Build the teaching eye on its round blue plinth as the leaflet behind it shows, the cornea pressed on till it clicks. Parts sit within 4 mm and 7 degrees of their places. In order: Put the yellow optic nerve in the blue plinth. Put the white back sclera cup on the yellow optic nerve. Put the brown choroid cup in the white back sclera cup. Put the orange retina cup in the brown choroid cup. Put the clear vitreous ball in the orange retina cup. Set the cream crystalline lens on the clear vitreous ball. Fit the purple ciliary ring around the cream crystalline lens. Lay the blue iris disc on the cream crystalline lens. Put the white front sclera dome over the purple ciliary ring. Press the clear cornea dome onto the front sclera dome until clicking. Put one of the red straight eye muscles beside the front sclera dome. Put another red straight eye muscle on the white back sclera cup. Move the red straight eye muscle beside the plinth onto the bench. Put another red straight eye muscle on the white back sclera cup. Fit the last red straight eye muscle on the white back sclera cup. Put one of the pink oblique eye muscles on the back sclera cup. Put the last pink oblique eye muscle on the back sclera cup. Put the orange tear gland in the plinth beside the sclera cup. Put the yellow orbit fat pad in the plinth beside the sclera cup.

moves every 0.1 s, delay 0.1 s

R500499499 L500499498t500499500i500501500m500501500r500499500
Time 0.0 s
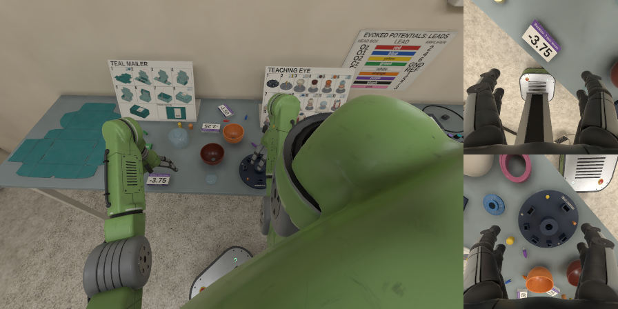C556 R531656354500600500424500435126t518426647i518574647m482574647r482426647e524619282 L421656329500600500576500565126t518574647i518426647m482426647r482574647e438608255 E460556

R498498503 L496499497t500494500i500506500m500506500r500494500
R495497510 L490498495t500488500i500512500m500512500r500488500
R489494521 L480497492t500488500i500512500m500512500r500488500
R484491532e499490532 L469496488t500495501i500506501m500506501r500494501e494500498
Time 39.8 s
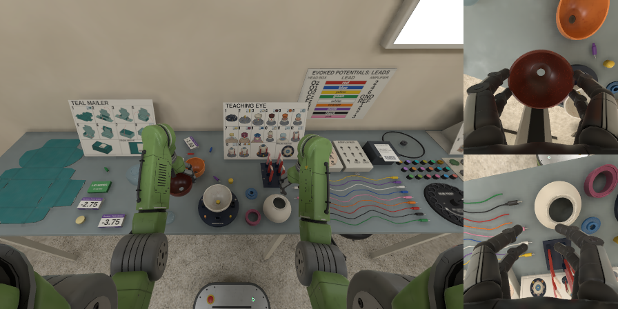C550 R556666342500600500401500512047t518467647i518530647m482531647r482469647e546629270 L444656346500600501592500539101t519560648i518443648m482443648r482558648e445615271 E500550

Rt500503500i500498500m500497500r500503500 L546483488
Rt500504499i500496499m500496499r500504499 L548488487
Rt500502500i500502500m500502500r500499500 L547492487
Rt500501500 L544497488
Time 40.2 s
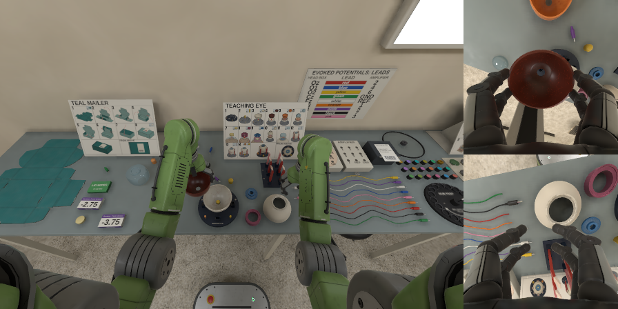C550 R556666342500600500401500512039t518471647i518527647m482526647r482473647e546629270 L462650342500600501592500539101t519560648i518443648m482443648r482558648e449612269 E500550

Rm500502500 L534504491
Ri500501500 L524510493
L513511495
L505510498
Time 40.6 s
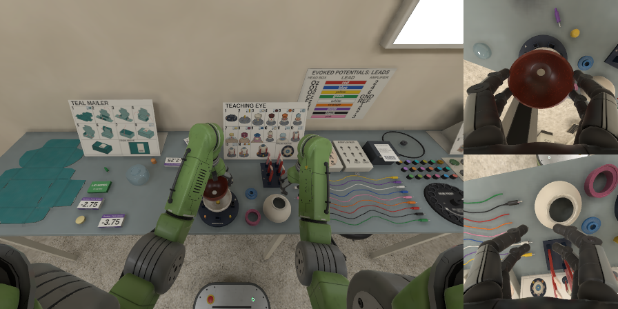C550 R555666342500600500401500512040t518472647i518528646m482528647r482473646e546629270 L477652338500600501592500539101t519560648i518443648m482443648r482558648e453614269 E500550

L501506499
L499502499e499498500
L499500499e499496499
hold
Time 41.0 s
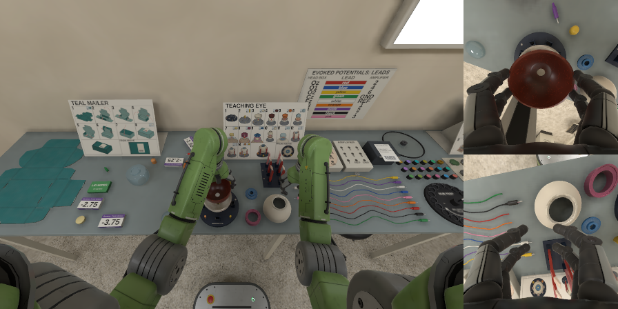C550 R556667342500600500401500512040t518472647i518528646m482528647r482473646e546629270 L479655338500600500592500539101t519560648i518443648m482443648r482558648e453616268 E500550

hold
hold
L499507498
L498515498
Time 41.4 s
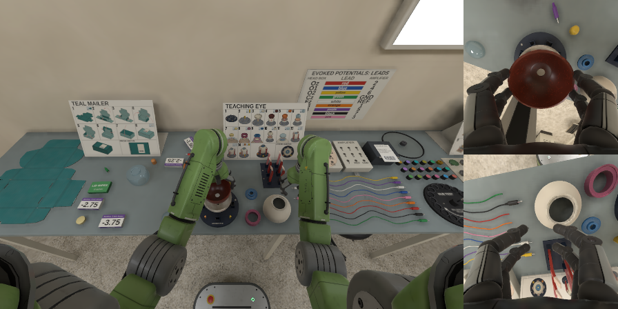C550 R555667342500600500401500512040t518472647i518528646m482528647r482473646e546629270 L478657338500600500592500539101t519560648i518443648m482443648r482558648e453617268 E500550

L499522498
L499526499
L499525499
L500520499
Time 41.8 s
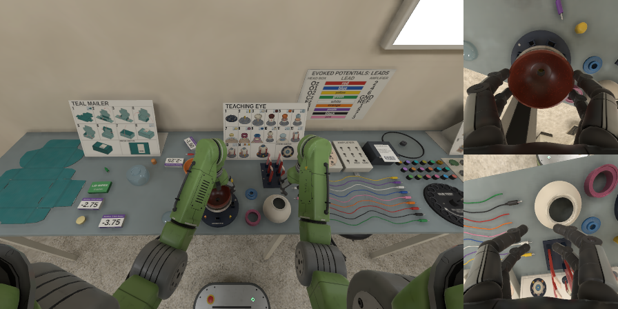C550 R556667342500600500401500512040t518472647i518528646m482528647r482473646e546629270 L478668338500600500592500539101t519560648i518443648m482443648r482558648e453623267 E500550

L500512499
L499505498t499495501i500508501m500508501r500490501
L499501498500500500500t500498500i500503500m500503500r500497500
Lt500501500i500499500m500499500r500501500
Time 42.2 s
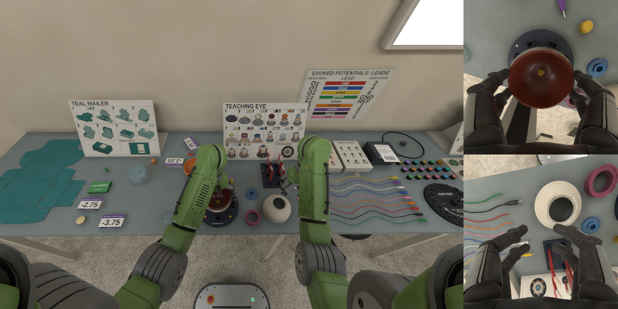C550 R555667342500600500401500512040t518472647i518528646m482528647r482473646e546629270 L478671338500600500592500539102t519560648i518443648m482442648r482559647e452625266 E500550

Lt500502500i500499500m500499500r500501500
Lt500502500i500498500m500498500r500502500
Lt500502500i500498500m500498500r500502500
Lt500502500i500497500m500497500r500503500
Lt500502500m500498500
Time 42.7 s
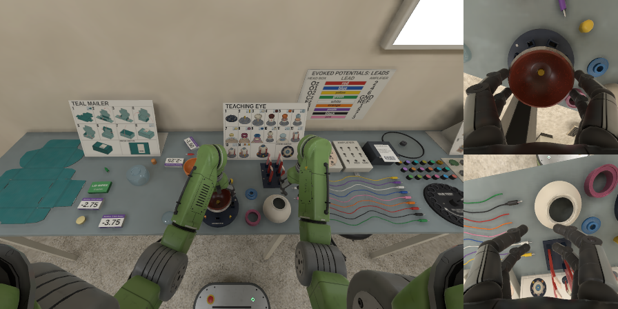C550 R555667342500600500401500512040t518472647i518528646m482528647r482473646e546629270 L478671337500600500592500539107t519563648i518440648m482439648r482562647e453625266 E500550

Lt500502500m500499500
Li500498500m500499500
Lt500501499i500498499m500498499r500501499
Li500497499m500497499
Lr500502499
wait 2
Rt500498501i500502501m500502501r500497501
Rt500490502i500513503m500513503r500486503
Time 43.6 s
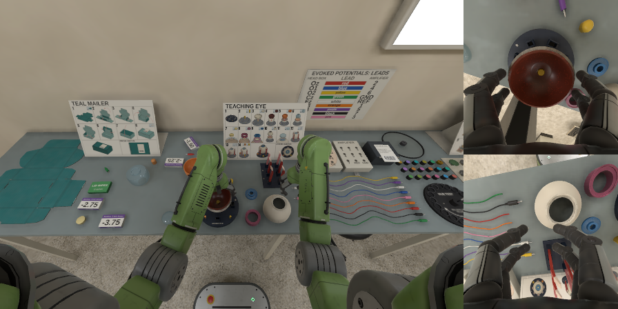C550 R555667342500600500401500512040t518472647i518528647m482528647r482472647e546629270 L478671337500600500592500539114t519565647i518436647m482436647r482565646e453625266 E500550

Rt500470503i500525503m500525503r500475503
Rt500461500i500538500m500539500r500462500
Rt500468498i500535497m500535497r500465497
Rt500482497
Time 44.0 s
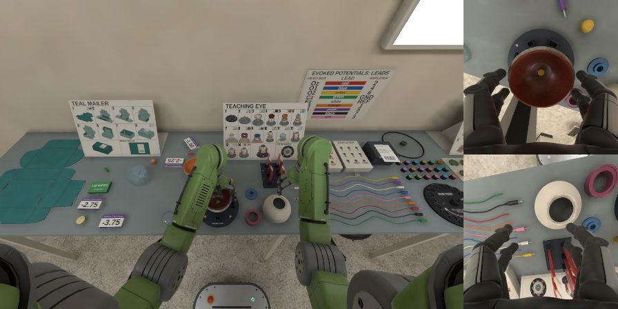C550 R555667342500600500401500512112t518435649i518563649m482563649r482437649e546629270 L478671337500600500592500539114t519565647i518436647m482436647r482565646e453625266 E500550

Rt500492498
Rt500496499i500504499
Rt500497500
Rt500497500m500501500
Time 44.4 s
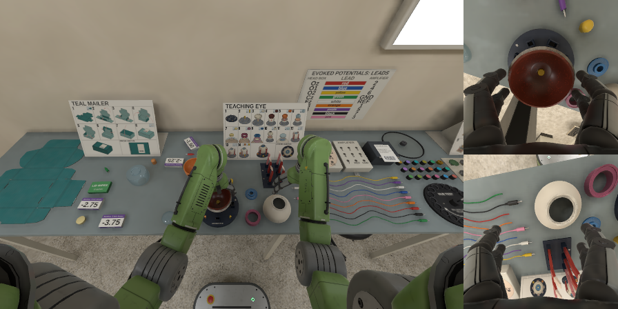C550 R555667342500600500401500512126t518426647i518574646m482573647r482427647e546629270 L478671337500600500592500539114t519565647i518436647m482436647r482565646e453625266 E500550

Rt500502500i500498500m500499500r500501500
Rt500511500i500493500m500493500r500507500 L500494499
Rt500513500i500488500m500488500r500512500 L499485499
Rt500510499i500488500m500488500r500512500 L495479505
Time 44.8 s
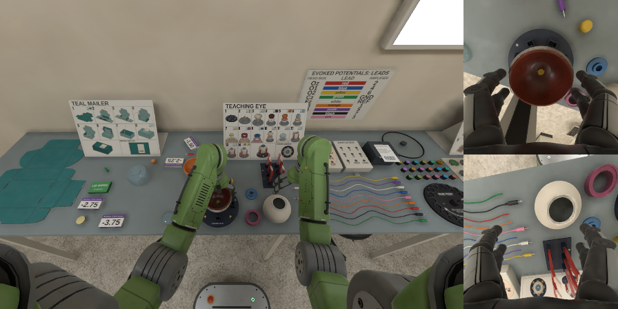C550 R555667342500600500401500512121t518432647i518569647m482569647r482431647e546629270 L478669337500600500592500539114t519565647i518436647m482436647r482565646e453624266 E500550

Rt500507500i500489500m500489500r500511500 L491476513i500499500m500499500
Rt500506500i500489500m500489500r500511500 L483479525t500502500i500497500m500497500r500502500
Rt500505500i500495500m500496500r500504500 L475486537
Rt500505500i500495500m500496500r500504500 L470492544
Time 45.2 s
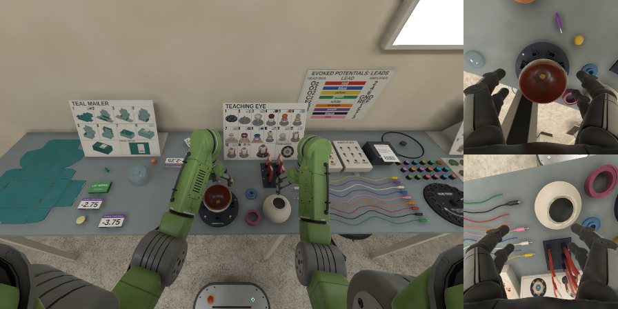C550 R555667342500600500401500512095t518443647i518554647m482554647r482446647e546629270 L471660348500600500592500539118t519567647i518433647m482433647r482566646e452617276 E500550

Rt500501500i500498500 L469496545
Ri500491500m500491500r500509500 L468498545
Ri500498500m500498500r500502500 L468500545
L469502544
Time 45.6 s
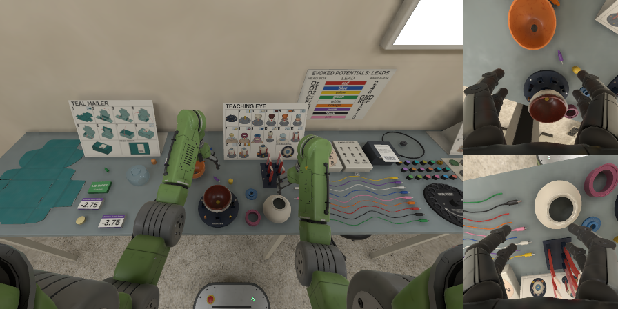C550 R556667342500600500401500512089t518444647i518549647m482549647r482451647e546629269 L458659368500600499592500539119t519567647i518433647m482432647r482567646e449611293 E500550

Rt500504500i500503500 L470504544
L475508537
L481513528
L488515516
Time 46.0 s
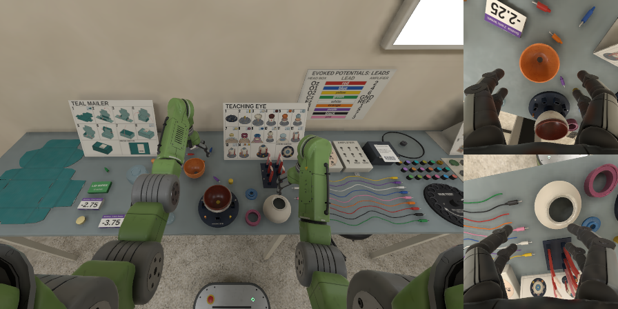C550 R556667342500600500401500512088t518448647i518551647m482551647r482449647e546629269 L447663384500600498592500539119t519567647i518433647m482433647r482567646e445605308 E500550

L495513507
L499509501
L500504499
hold
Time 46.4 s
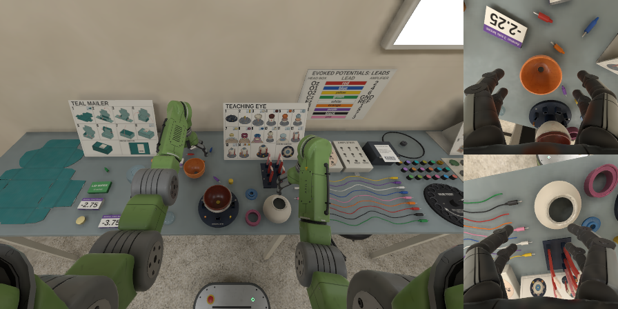C550 R556667342500600500401500512087t518448647i518552647m482551647r482449647e546629269 L445667387500600500592500539119t519567647i518433647m482433647r482567646e445605309 E500550

hold
hold
L502505496
L503511492
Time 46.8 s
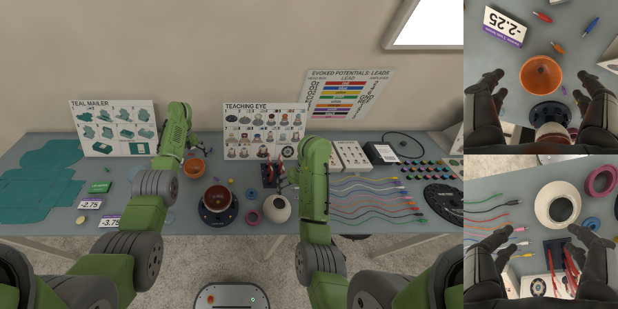C550 R556667342500600500401500512087t518448647i518552647m482551647r482449647e546629269 L446669386500600500592500539119t519567647i518433647m482433647r482567646e445606308 E500550

L504519490
L503525491500500500500t500496500i500502500m500502500r500497500
L502525494t500494500i500504500m500505500r500494500
L501518498
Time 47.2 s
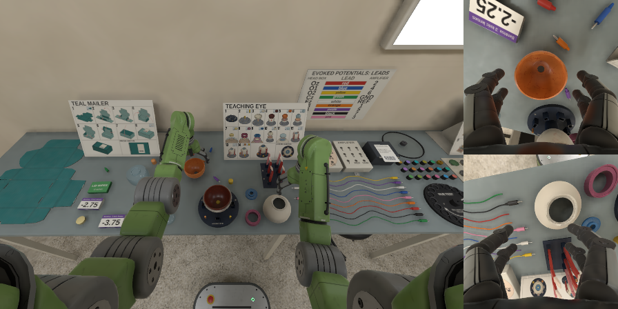C550 R556667342500600500401500512087t518448647i518552647m482551647r482449647e546629269 L447678384500600500592500539113t519564647i518434647m482435647r482564646e445612306 E500550

L500511499i500504500m500504500r500495500
L500505498i500504500m500504500
Lt500499500i500504500
Lt500498500
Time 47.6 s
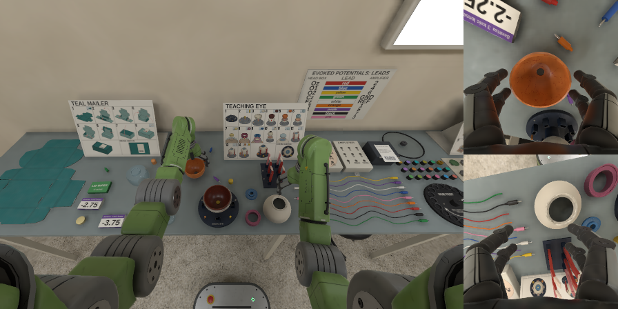C550 R556667342500600500401500512087t518448647i518552647m482551647r482449647e546629269 L447682383500600500592500539106t519561647i518439647m482439647r482560646e445613306 E500550

L499499499i500504501m500504501r500494501
Li500501500m500501500r500497500
Lt500497500i500504500m500504500r500495500
Lt500496500r500496500
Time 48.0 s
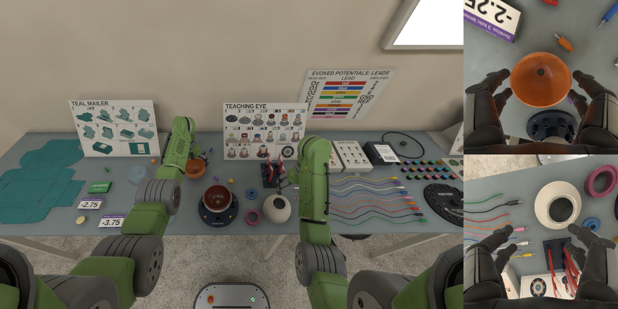C550 R556667342500600500401500512087t518448647i518552647m482551647r482449647e546629269 L447682384500600500592500539100t519559647i518442647m482442647r482556647e445613306 E500550

Lm500503500r500495500
L500499498t500497500i500503500m500499500r500499500
Lt500497500i500499500r500501500
Lt500497500r500501500
Lt500501500r500499500
Lt500498500i500507500m500506500r500493500
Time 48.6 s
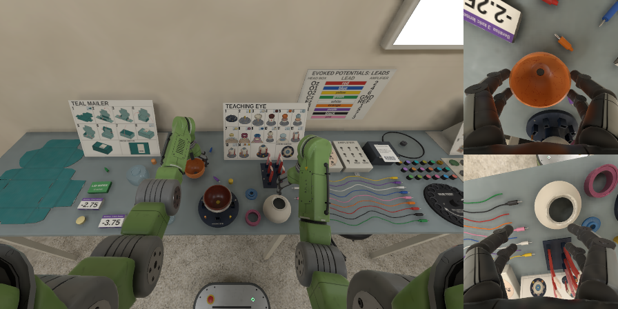C550 R556667342500600500401500512087t518448647i518552647m482551647r482449647e546629269 L447682383500600500592500539095t519555647i518443647m482443647r482554646e445613306 E500550

Lt500494501i500513501m500512501r500487501
Lt500490501i500516501m500515501r500484501
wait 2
Rt500506500i500495500m500495500r500505500 L500492499
Rt500512495i500489496m500489496r500511496 L501484498
Rt500512493i500488494m500489494r500511494 L504474493
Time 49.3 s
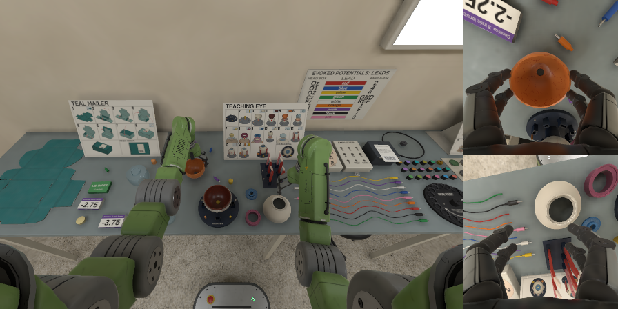C550 R556667342500600500401500512086t518449647i518551647m482551647r482449647e546629269 L447681383500600500592500539092t519553647i518445647m482445647r482553647e445612306 E500550

Rt500508493i500488489m500488489r500512489 L508466487
Rt500505493i500488487m500488487r500512487 L513463479
Rt500510490i500489490m500489490r500511490 L518463472
Rt500509495i500500501m500500501r500500501 L521465468
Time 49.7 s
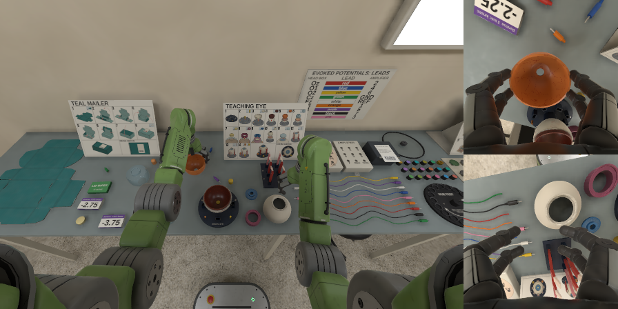C550 R556667342500600500401500512053t518463638i518533634m482533634r482467634e546629269 L451666377500600501592499539092t519553647i518445647m482445647r482553647e448612298 E500550

Rt500503501i500499502m500499502r500501502 L523468466
Rt500495503i500499498m500498498r500502498 L524472464
Rt500498496i500498495m500498495r500502495 L525475463
Rt500503494m500499496r500501496 L527480461
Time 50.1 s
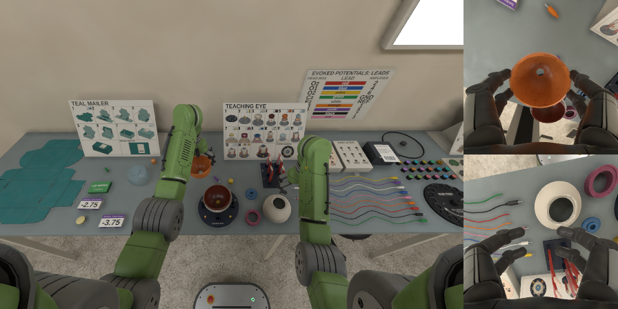C550 R556667342500600500401500512047t518466637i518530633m482530633r482471633e546629269 L461653363500600501592499539092t519553647i518445647m482445647r482553647e451610286 E500550

Rt500505495i500499499m500499499r500501499 L528485459
L527491459
Rt500502500 L526496461
L521504469
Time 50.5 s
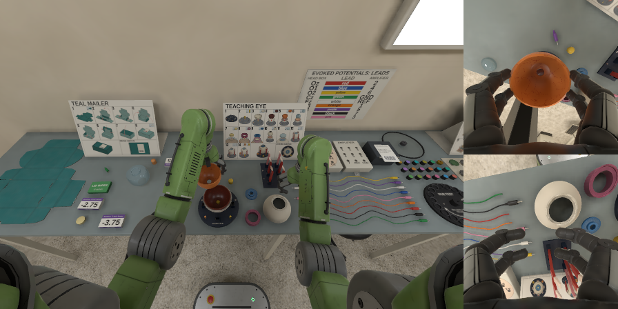C550 R555667342500600500401500512042t518471631i518529631m482528631r482472631e546629270 L473647346500600501592499539092t519553647i518445647m482445647r482553647e453610273 E500550

Rt500501500 L514510478
L508512488
L503511494
L500507497
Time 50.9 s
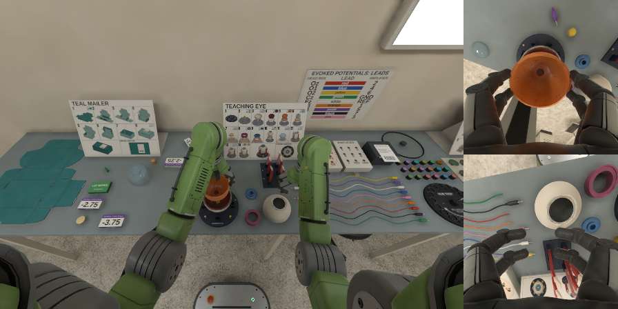C550 R555667342500600500401500512040t518472631i518528631m482528631r482472631e546629270 L479651338500600500592500539092t519553647i518445647m482445647r482553647e454614269 E500550

L500503498
hold
hold
L499499499
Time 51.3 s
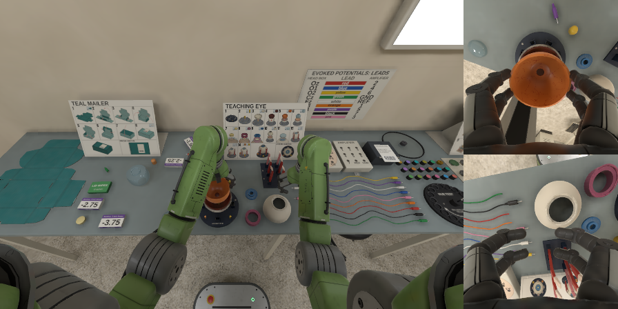C550 R555667342500600500401500512040t518472631i518528631m482528631r482472631e546629270 L479653338500600500592500539092t519553647i518445647m482445647r482553647e454614269 E500550

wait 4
L499499499
hold
hold
hold
L500507499
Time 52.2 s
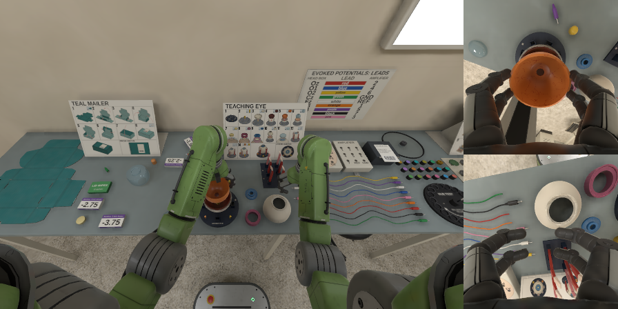C550 R555667342500600500401500512040t518472631i518528631m482528631r482472631e546629270 L478653338500600500592500539092t519553647i518445647m482445647r482553647e453614269 E500550

L500516499
L499524499e499514498
L499528499e499513497
L499527499e499514497
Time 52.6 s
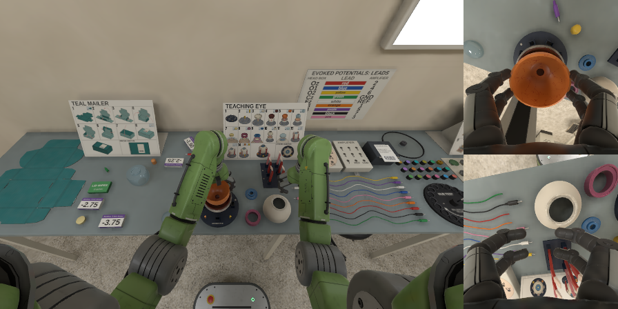C550 R555667342500600500401500512040t518472631i518528631m482528631r482472631e546629270 L478659338500600500592500539092t519553647i518445647m482445647r482553647e453618268 E500550

L500521499
L500512499
L500505499t500494500i500511501m500510501r500489501
Lt500498500i500504500m500503500r500496500
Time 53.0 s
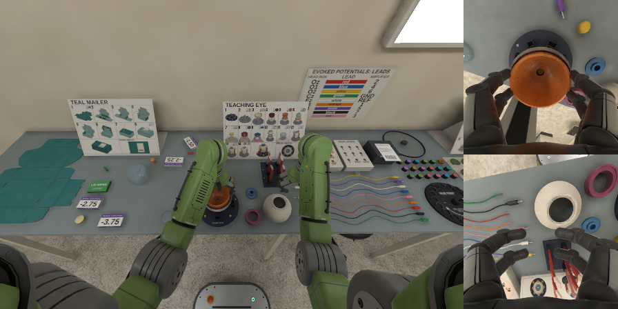C550 R556665342500600500401500512040t518472631i518528631m482528631r482472631e546628270 L479667338500600500592500539092t519553647i518445647m482445647r482553647e453622267 E500550

Lt500501500i500499500m500499500r500501500
Lt500501500i500499500m500499500r500501500
Lt500502500i500498500m500498500r500502500
Lt500502500i500498500m500498500r500502500
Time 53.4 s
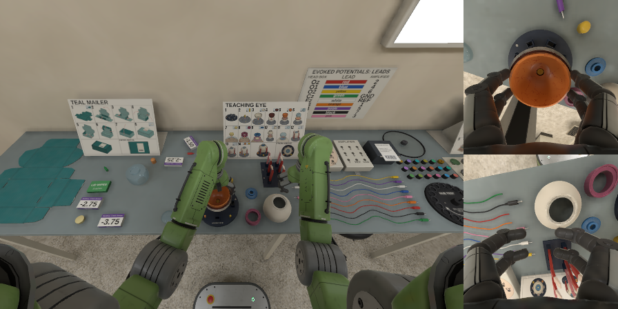C550 R555665342500600500401500512040t518472631i518528631m482528631r482472631e546628270 L479667338500600500592500539095t519555647i518444647m482443647r482555647e453622267 E500550

Lt500506500i500495500m500495500r500505500
Lm500495500r500505500
Li500497500
Lm500499500
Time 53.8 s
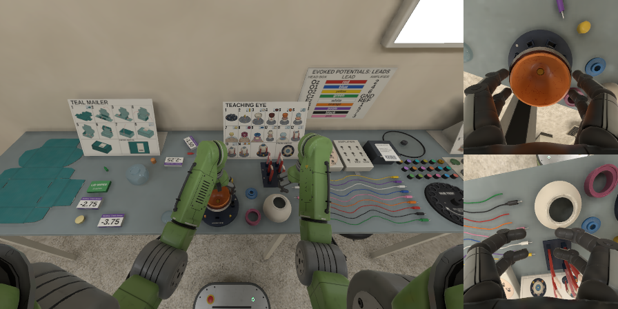C550 R555665342500600500401500512040t518472631i518528631m482528631r482472631e546628270 L479667338500600500592500539106t519561647i518439647m482438647r482560647e453622267 E500550

hold
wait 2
L499491499
L498482499t499502500i500498500m500499500r500503500
L491476502
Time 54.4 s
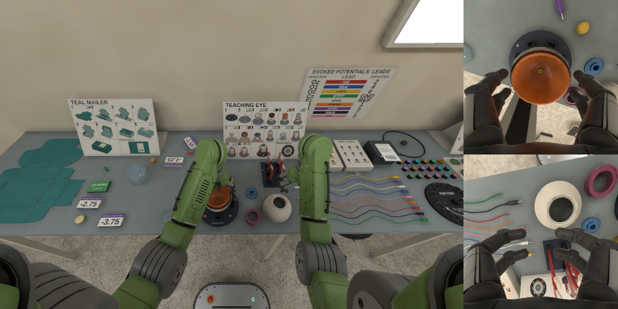C550 R555665342500600500401500512040t518472631i518528631m482528631r482472631e546628270 L478664338500600500592500539106t519561647i518439647m482438647r482561647e453620267 E500550

L481474506r500502500
R499499499 L466479511
L452486517
L444492520
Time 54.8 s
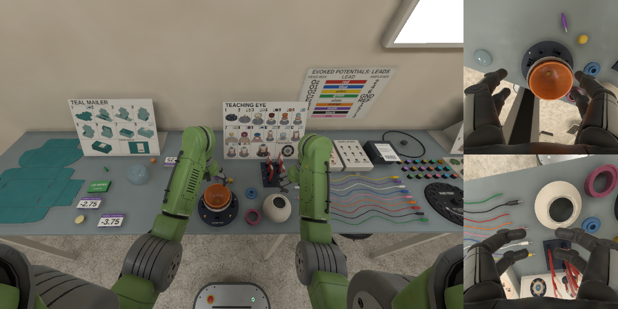C550 R555665342500600500401500512040t518472631i518528631m482528631r482472631e546628270 L467656342500600500592500539109t518563647i518437647m482438647r482563647e451615269 E500550

L440496522
L439498522
L439499522
L440499521
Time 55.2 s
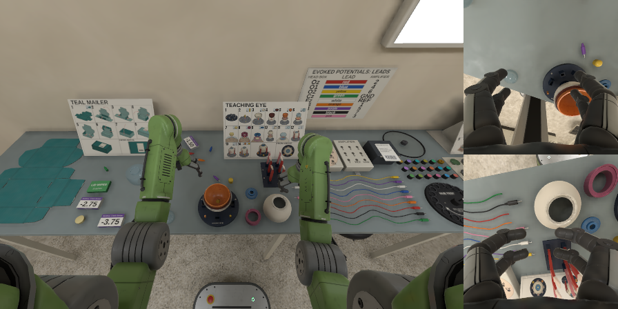C550 R555665342500600500401500512040t518472631i518528631m482528631r482472631e546628270 L442654352501600499592499539110t518563647i518437647m482438647r482563647e444611276 E500550

L439499521
L439499522
L439499523
L439500522
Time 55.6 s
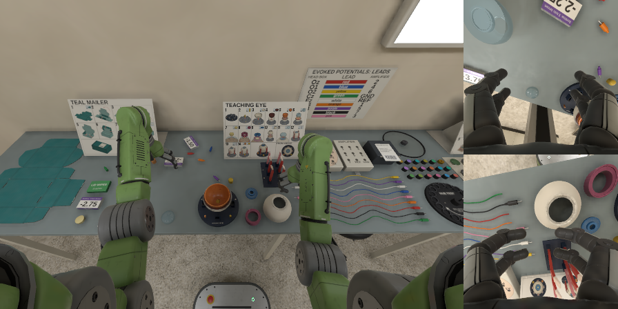C550 R555665342500600500401500512040t518472631i518528631m482528631r482472631e546628270 L412654363501600499592499539110t518563647i518437647m482438647r482563647e431606290 E500550

L440501522
L443504521
L447507520
L459512515
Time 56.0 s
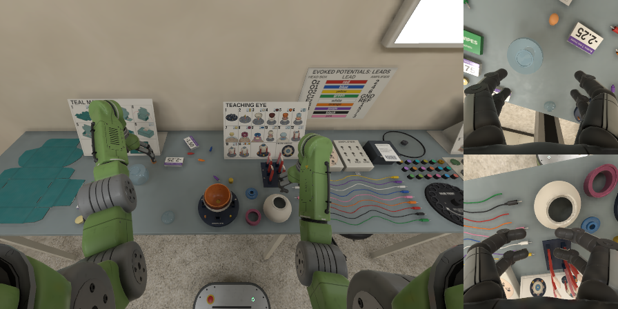C550 R556665342500600500401500512040t518472631i518528631m482528631r482472631e547628269 L387656372501600498592500539110t518563647i518437647m482438647r482563647e418599302 E500550

L474516510
L488515505
L497512501
L501507499
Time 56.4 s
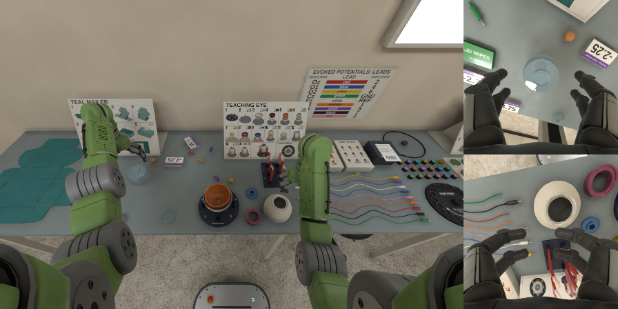C550 R556665342500600500401500512040t518472631i518528631m482528631r482472631e547628269 L379663375501600499592500539110t518563647i518437647m482438647r482563647e413598306 E500550

L502503499501500501500
hold
hold
hold
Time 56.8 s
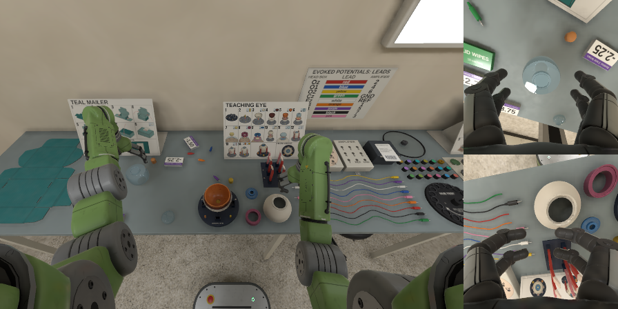C550 R556665342500600500401500512040t518472631i518528631m482528631r482472631e547628269 L379664375500600500592500539110t518563647i518437647m482438647r482563647e413599305 E500550

L501499499
hold
L502498499
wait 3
L504504493
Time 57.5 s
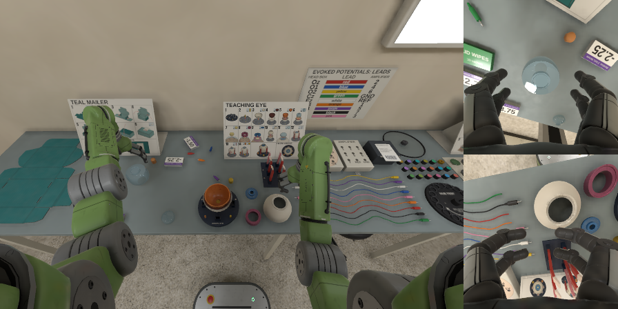C550 R556665342500600500401500512040t518472631i518528631m482528631r482472631e547628269 L379664375500600500592500539110t518563647i518437647m482438647r482563647e413599306 E500550

L506510489
L506519489
L504525492t500497500i500501500m500502500r500498500
L503526495t500495500i500503500m500504500r500496500
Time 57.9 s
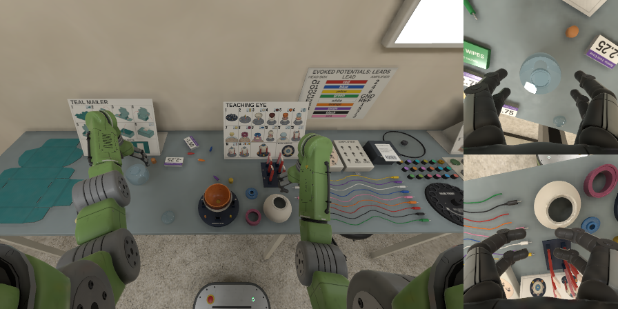C550 R556665342500600500401500512040t518472631i518528631m482528631r482472631e547628270 L381670372500600500592500539109t518563647i518437647m482438647r482563647e415605302 E500550

L501521498t500495499
L501512499i500503500m500504500r500496500
L500505499i500503500m500504500r500496500
Lt500499500i500503500m500504500r500496500
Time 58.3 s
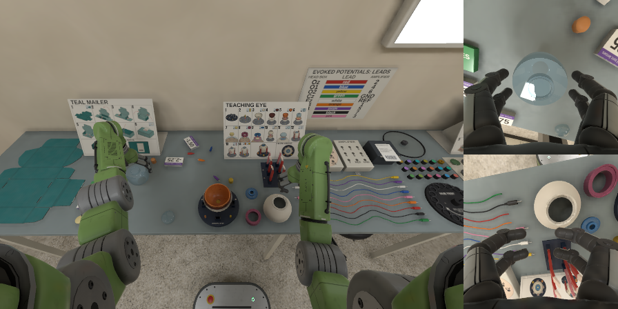C550 R556665342500600500401500512040t518472631i518528631m482528631r482472631e547628269 L381678371500600500592500539101t518557646i518440647m482442647r482559647e415607302 E500550

Lt500498501i500504500r500497500
Lt500497501m500504500r500496500
Lt500497500i500504500m500504500r500496500
Lt500497500i500504500m500504500r500496500
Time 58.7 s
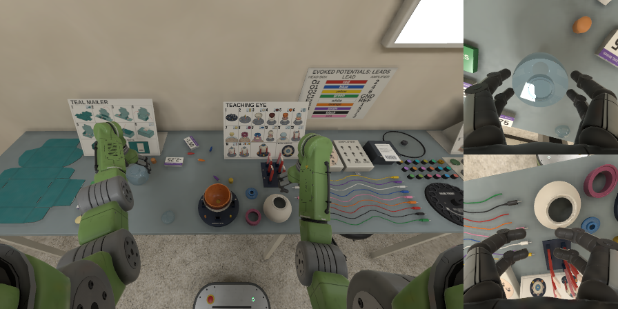C550 R556665342500600500401500512040t518472631i518528631m482528631r482472631e547628270 L381678371500600500592500539095t518555647i518444647m482446647r482554647e415607302 E500550

Lm500504500r500496500
Lt500497500i500504500m500504500r500496500
Li500504500m500504500r500496500
Lt500497500i500504500m500499500r500495500
Lt500497500i500504500m500499500r500500499
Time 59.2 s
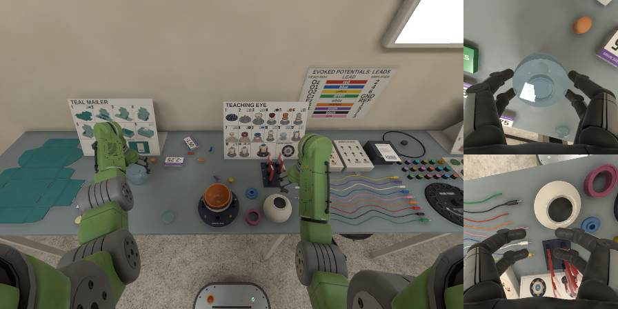C550 R556665342500600500401500512040t518472631i518528631m482528631r482472631e547628269 L381678371500600500592500539086t518551647i518449647m482449647r482549647e415607302 E500550

Lt500499500i500502500m500504500r500497500
Lt500496500i500509500m500510500r500492500
Lt500492500i500514500m500515500r500485500
Lt500491500i500515500m500515500r500485500
Lm500513500
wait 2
R507500498 L501492499
R513500496e503498499 L502484499
